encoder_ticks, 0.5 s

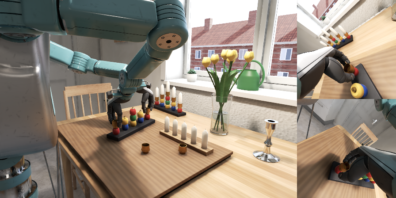R joints 96 27 -123 109 79 -22 -3, 382 -19 97, 0 0 -100, 5 100 0, 35, tips 15 22 124, 24 72 125, 7 72 125. L joints 72 8 -82 68 28 -81 88, 603 54 98, 0 0 -100, -92 -39 0, 35, tips 15 -22 124, 24 -72 125, 6 -72 125. Torso joints 303. Base. Camera 19 -706 374, 60 77 -23, 79 -62 0
3141,2358,654,3284,2952,1794,2009,35,15,22,124,24,72,125,7,72,125,2863,2137,1112,2824,2363,1127,3052,35,15,-22,124,24,-72,125,6,-72,125,303,0,0,2048

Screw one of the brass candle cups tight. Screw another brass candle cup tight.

3010,2329,852,3109,3327,1484,1290,34,16,22,124,24,71,125,7,71,125,2891,1955,1125,2526,2395,994,3295,35,15,-22,124,24,-72,125,6,-72,125,303,0,0,2048
